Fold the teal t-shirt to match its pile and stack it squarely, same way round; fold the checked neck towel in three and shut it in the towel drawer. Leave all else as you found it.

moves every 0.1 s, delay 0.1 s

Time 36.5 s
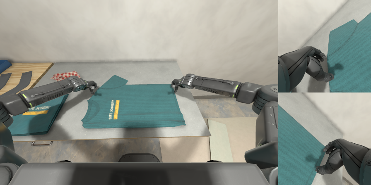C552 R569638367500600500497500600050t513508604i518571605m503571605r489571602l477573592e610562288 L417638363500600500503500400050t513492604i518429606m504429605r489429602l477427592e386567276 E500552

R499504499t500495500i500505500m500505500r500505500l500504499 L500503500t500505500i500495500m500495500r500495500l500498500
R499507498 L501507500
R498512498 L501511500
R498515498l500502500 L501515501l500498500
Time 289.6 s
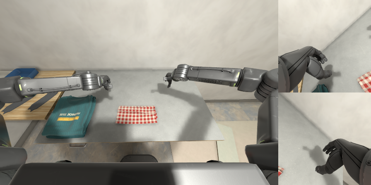C552 R552621365500600500499500600050t513508604i518571606m503571605r489571602l477573592e606551293 L452613351500599514501514401030t512482604i517440605m503439605r490439602l477437592e389551283 E500552

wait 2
B497501500
B489506500
B477512501
B465519501
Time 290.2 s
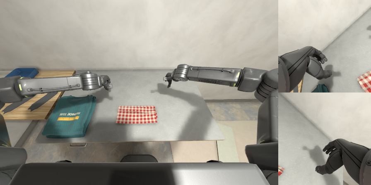C552 R552621364500600500499500600050t513508604i518571606m503571605r489571602l477573592e605551291 L452613351500599513501513401030t512482604i517440605m503439605r490439602l477437592e389551282 E500552

B454523501
B447527501
B442529502
B442530502
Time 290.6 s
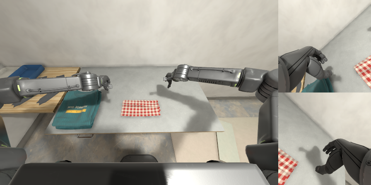C552 R552620364500600501499499600050t513508604i518571606m503571605r489571602l477573592e606551292 L452613350500599514502514401030t512482604i517440605m503439605r490439602l477437592e389551282 E500552

B444529502
B449527501
B456523501
B467518501
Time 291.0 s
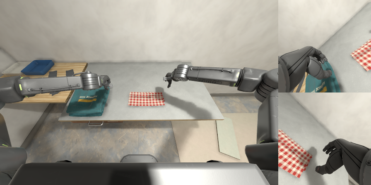C552 R552620365500600500499500600050t513508604i518571606m503571605r489571602l477573592e606551294 L452613351501599514501514401030t512482604i517440605m503439605r490439602l477437592e390551284 E500552

B479511501
B491505501
hold
hold
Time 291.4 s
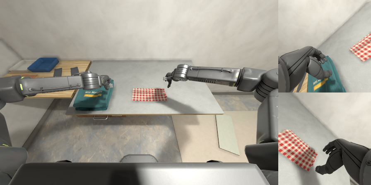C552 R553620366500600501499499600050t513508604i518571606m503571605r489571602l477573592e607551295 L452613352501599514502514401030t512482604i517440605m503439605r490439602l477437592e391551286 E500552

hold
hold
hold
hold
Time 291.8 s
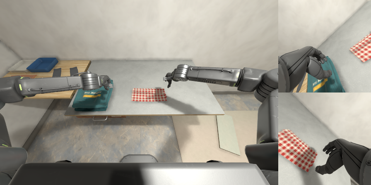C552 R552621364500600500499500600050t513508604i518571606m503571605r489571602l477573592e606551292 L452613351500599513502513401030t512482604i517440605m503439605r490439602l477437592e389551283 E500552

hold
hold
hold
hold
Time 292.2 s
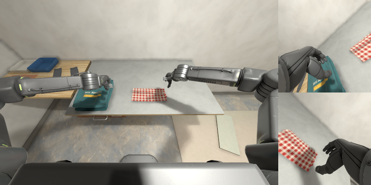C552 R552621365500600500499500600050t513508604i518571606m503571605r489571602l477573592e606551293 L452613351500599514502514401030t512482604i517440605m503439605r490439602l477437592e389551284 E500552

hold
R500499498
R500503499e499504501 L500503499e501504501
R500510499e498511501 L500510499e501510502
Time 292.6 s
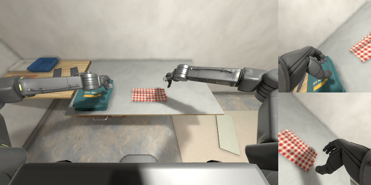C552 R552620365500600500499500600050t513508604i518571606m503571605r489571602l477573592e606551293 L452613351500599514502514401030t512482604i517440605m503439605r490439602l477437592e389551284 E500552

R500519499e499519501 L500519499e501519501
R500527499e498527501 L500527499e501526501
R500534499e498532502 L500534499e501532502
R500534499e498534502 L500535499e502534502
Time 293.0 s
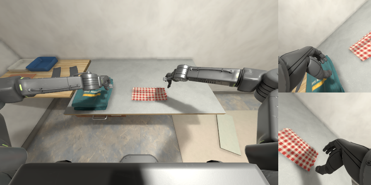C552 R552621365500600500499500600050t513508604i518571606m503571605r489571602l477573592e606551293 L452614351500599514502514401030t512482604i517440605m503439605r490439602l477437592e389551284 E500552

R500534499e498533501 L500534499e501533502
R500530499e499531501 L500530499e501531501
R500528499e499530501 L501528499e501530501
R500527499e499529501 L501527499e501529501
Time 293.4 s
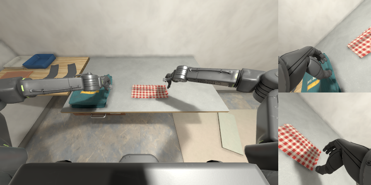C552 R552622365500600500499500600050t513508604i518571606m503571605r489571602l477573592e606552293 L452615351500599514502514401030t512482604i517440605m503439605r490439602l477437592e390552284 E500552

R500526499e499528501 L500526498e501527501
R500525499e499527501 L500525499e501526501
R500525499e499526501 L500525499e501526501
R500524498e499526501 L500524499e501526501
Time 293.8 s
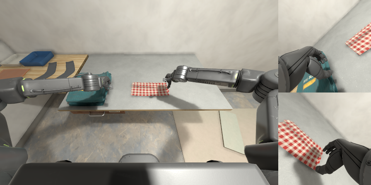C552 R552623365500600500499500600050t513508604i518571606m503571605r489571602l477573592e606552293 L452615351500599514502514401030t512482604i517440605m503439605r490439602l477437592e389552284 E500552

R500522498e499524501 L500522499e500524501
R500515499e500520500 L500515499e500520500
R500508499e499512500 L500508499
hold
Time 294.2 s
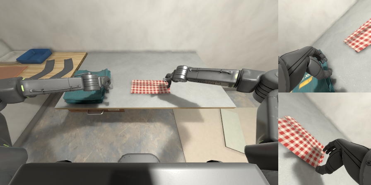C552 R552622365500600500499500600050t513508604i518571606m503571605r489571602l477573592e606552293 L452615351500599514502514401030t512482604i517440605m503439605r490439602l477437592e389552284 E500552

hold
hold
hold
L494503488502500500500
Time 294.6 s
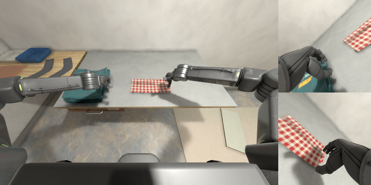C552 R552620365500600500499500600050t513508604i518571606m503571605r489571602l477573592e606551293 L452613351500599514501514401030t512482604i517440605m503439605r490439602l477437592e389551284 E500552

L487507477505500500500
L476513461510501500500
L468519450513501500500
L464524444516501500500
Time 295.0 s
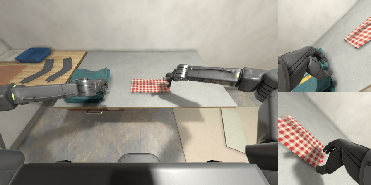C552 R552621365500600500499500600050t513508604i518571606m503571605r489571602l477573592e606551293 L447615344500598520501520402030t512482604i517440605m503439605r490439602l477437592e385553278 E500552

L464527444518501501500
L467530449519500501500
L469532455520500501500
L471535460521500500500
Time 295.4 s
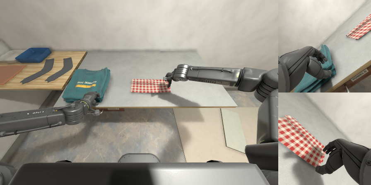C552 R552620365500600500499500600050t513508604i518571606m503571605r489571602l477573592e606551293 L436624329500592538501538408030t512482604i517440605m503439605r490439602l477437592e377560259 E500552

L473538464522501500500
L475543467524501500500
L477545470525501500500
L481544475524502500500e511538510
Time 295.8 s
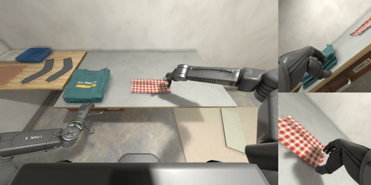C552 R552620365500600500499500600050t513508604i518571606m503571605r489571602l477573592e606551293 L427636319499581559501559419030t512482604i517440605m503439605r490439602l477437592e375564251 E500552

L486541481523502500500e513543506
L488540487521502500500e515551490
L489543495522501499500e521562477
L487545501522500500500e527568468
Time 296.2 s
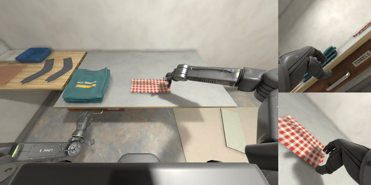C552 R552620365500600500499500600050t513508604i518571606m503571605r489571602l477573592e606551293 L422649314501563577499577437030t512482604i517440605m503439605r490439602l477437592e379577253 E500552

L487542506520499500500e531563471
L489534507515498501500e530551479
L493522506e522532489
hold
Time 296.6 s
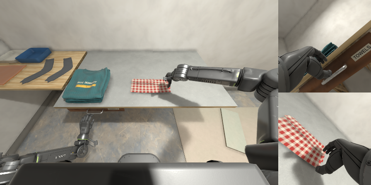C552 R552620365500600500499500600050t513508604i518571606m503571605r489571602l477573592e606551293 L419661317501545589500589455030t512482604i517440605m503439605r490439602l477437592e387596244 E500552

L499504501501499500500
hold
hold
hold
L501501504
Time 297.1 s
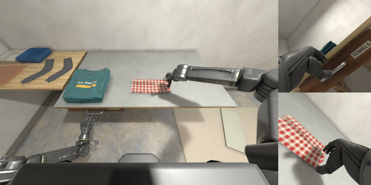C552 R552621365500600500499500600050t513508604i518571606m503571605r489571602l477573592e606551293 L418663317500544590500590456030t512482604i517440605m503439605r490439602l477437592e390600243 E500552

L501504510499500500500e504505501
L500509518498500500500e508509502
L499512524496500500500e511513502
L499514528496500500500e513514504
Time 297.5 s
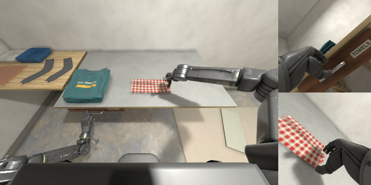C552 R552621365500600500499500600050t513508604i518571606m503571605r489571602l477573592e606551293 L418664320500545590500590455030t512482604i517440605m503439605r490439602l477437592e391602243 E500552

L499515529496500500500e514514508
L499513525496500500500
L499510520
L500506512
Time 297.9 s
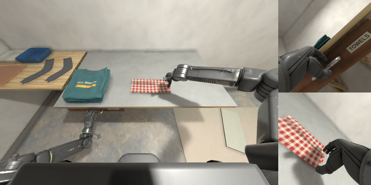C552 R552620365500600500499500600050t513508604i518571606m503571605r489571602l477573592e606551293 L418668328500548588500588452030t512482604i517440605m503439605r490439602l477437592e395606245 E500552

hold
hold
hold
hold
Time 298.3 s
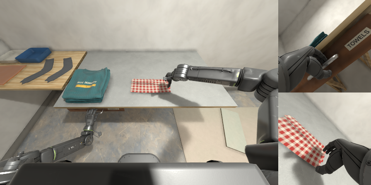C552 R552620365500600500499500600050t513508604i518571606m503571605r489571602l477573592e606551293 L418670332500550587500587450030t512482604i517440605m503439605r490439602l477437592e397607247 E500552

Lt500495500i500505500m500505500r500505500l500505500
hold
Li500505500m500505500r500505500l500505500
Lt500496500i500505500m500505500r500505500l500505500
Lt500496500i500505500m500505500r500505500l500505500
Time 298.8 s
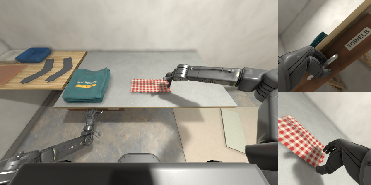C552 R552620365500600500499500600050t513508604i518571606m503571605r489571602l477573592e606551293 L418670332500550587500587450020t513478604i517445605m503445605r490444602l477443592e397607247 E500552

Li500505500m500505500r500505500l500505500
Lt500496500i500506500m500505500r500505500l500506500
Lt500496500i500506500m500505500r500505500l500506500
Lt500496500i500506500m500505500r500505500l500506500
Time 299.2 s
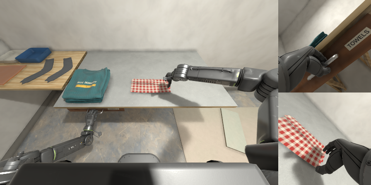C552 R552620365500600500499500600050t513508604i518571606m503571605r489571602l477573592e606551293 L418670332500550587500587450009t513473604i517452606m503451605r490451602l477450592e397607247 E500552

Lt500496500i500506500m500505500r500505500l500505500
Lt500496500m500505500r500505500l501501500
Lt500499500i500503499m500501500r500505500l501502499
Lt501487495i499510496m500502498r500506500l501503499
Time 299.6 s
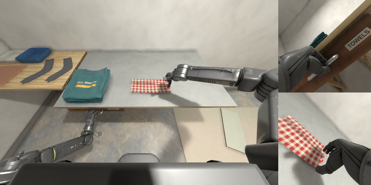C552 R552620365500600500499500600050t513508604i518571606m503571605r489571602l477573592e606551293 L417670332500550587500587450002t513471605i518455606m503457606r489456603l477453592e397607247 E500552

Lt503475488i498516493m500505496r501504498l500502499
Lt505468482i498520490m501507496r501505497l500502499
Lt504469483r501505498
Lm500503498r501503498
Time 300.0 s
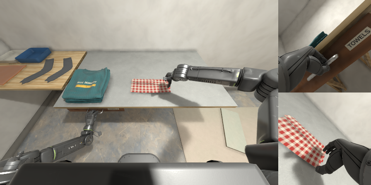C552 R552620365500600500499500600050t513508604i518571606m503571605r489571602l477573592e606551293 L417670332500550587500587450000t513468604i519458605m504460603r489459602l476454592e397607247 E500552

Li498516491r501504498l501503499
hold
hold
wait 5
Lt504473485i499516492
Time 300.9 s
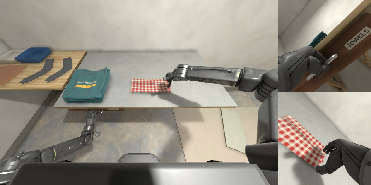C552 R552620365500600500499500600050t513508604i518571606m503571605r489571602l477573592e606551293 L418670332500550587500587450000t513467603i517459605m503460603r489459602l476453592e397607247 E500552

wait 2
L500498494499500500500
L500498491
L500498485497500500500
L500498480497499499500r501506497
L500498476496499499500
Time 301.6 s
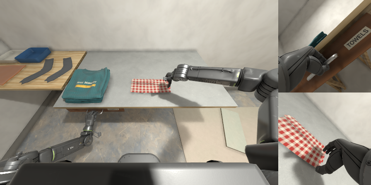C552 R552621364500600500499500600050t513508604i518571606m503571605r489571602l477573592e606551292 L418670330500551586499586449000t513466603i517458605m503460603r489459602l476453592e396606246 E500552

L500498475496500499500
L500498475496500499500
L500498476496500499500
L500498478
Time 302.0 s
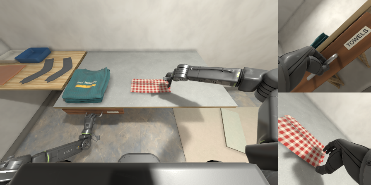C552 R552620365500600500499500600050t513508604i518571606m503571605r489571602l477573592e606551293 L418670325500555584499584445000t513467603i517458605m503460603r489459602l476453592e393604243 E500552

L500498481498500500500
hold
L500498490
hold
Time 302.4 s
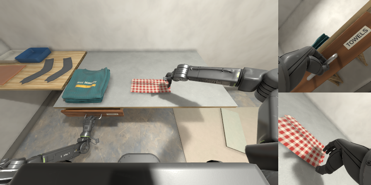C552 R552620365500600500499500600050t513508604i518571606m503571605r489571602l477573592e606551293 L418670320500557582499582443000t513467603i517458605m503460603r489459602l476453592e391602240 E500552

hold
hold
L500498489498499499500
L500498482497499499500
L500498472495499499500t503473486r502507496l500504499
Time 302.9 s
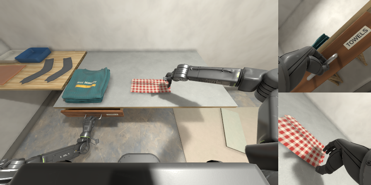C552 R552620365500600500499500600050t513508604i518571606m503571605r489571602l477573592e606551292 L418670319500557582499582443000t513467603i517458605m503460603r489459602l476453592e391602240 E500552

L500498464494500499500
L500498459493500499500
L500498457492500500500
L499498456492500500500i499515493r501506497
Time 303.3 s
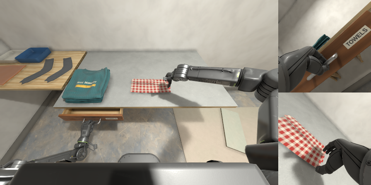C552 R552620365500600500499500600050t513508604i518571606m503571605r489571602l477573592e606551293 L418671310500563578500578437000t513467603i517458605m503460603r490459602l476453592e388598237 E500552

L499498456492500499500
L499498456492500499500
L499498456492499499500e492485484
L499498456492499499500e492485483
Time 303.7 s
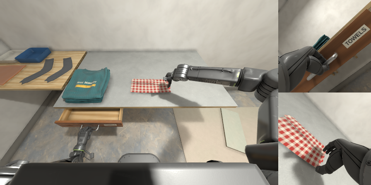C552 R552620365500600500499500600050t513508604i518571606m503571605r489571602l477573592e606551293 L418671298500569572499572431000t513467603i517458605m503460603r490459602l476453592e385594233 E500552

L499498456492499499500e493485482
L499497456492500499500e494485482
L499497458492500499500
L499497463493500500500
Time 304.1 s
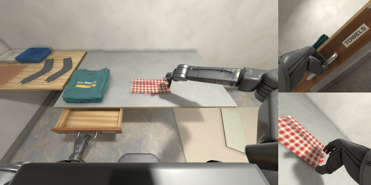C552 R552621365500600500499500600050t513508604i518571606m503571605r489571602l477573592e606551293 L418671286500575566499566425000t513467603i517458605m503460603r490459602l476453592e383590227 E500552

L499497469495499500500
L499497478
L499497486498499499500
hold
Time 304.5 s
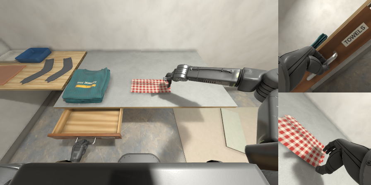C552 R552621365500600500499500600050t513508604i518571606m503571605r489571602l477573592e606551293 L418671278500578562499562422000t513467603i517458605m503460603r490459602l476453592e382587225 E500552

hold
hold
L499497491
L499497487498500499500
L499497484
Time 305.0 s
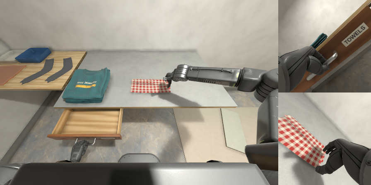C552 R552621365500600500499500600050t513508604i518571606m503571605r489571602l477573592e606551293 L418671277500579561499561421000t513467603i517458605m503460603r490459602l476453592e382586224 E500552

L499497482497499500500
L499497482497499500500e498494493
L499497482496499500500e498493492
L499497486t502474486m501502499r501506496l501505499
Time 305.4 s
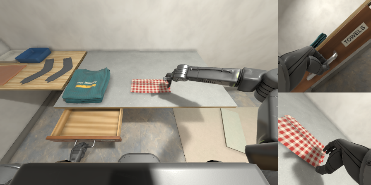C552 R552621365500600500499500600050t513508604i518571606m503571605r489571602l477573592e606551293 L418672273500580559499559420000t513466603i517458605m503460603r490459602l476453592e381585224 E500552

hold
hold
hold
hold
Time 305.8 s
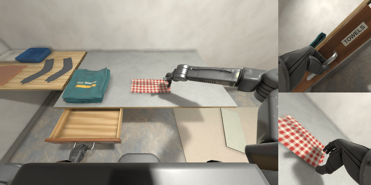C552 R552621365500600500499500600050t513508604i518571606m503571605r489571602l477573592e606551293 L418672271500582557499557418000t513466603i517458605m504460603r490460601l476453592e381584222 E500552

L499497491t501474486r501505497l502505498
L499497487499499499500
L499497484498499499500
L499497483
L499497483497500500500e498494494
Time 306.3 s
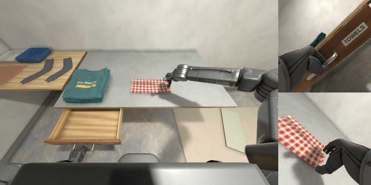C552 R552621365500600500499500600050t513508604i518571606m503571605r489571602l477573592e606551293 L418672269500582557500557418000t513466603i517458605m504460603r490459601l476453592e381584222 E500552

L499497483e499494492
L499497486
L499497490499499499500
hold
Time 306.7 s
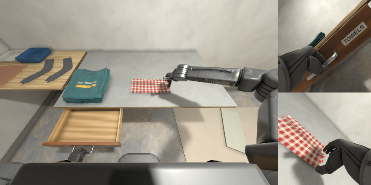C552 R552621365500600500499500600050t513508604i518571606m503571605r489571602l477573592e606551293 L418672266500584555499555416000t513466603i517458605m504460603r490459601l476454592e381583220 E500552

hold
hold
L499497492
L499497488499499500500
L499497485498499500500
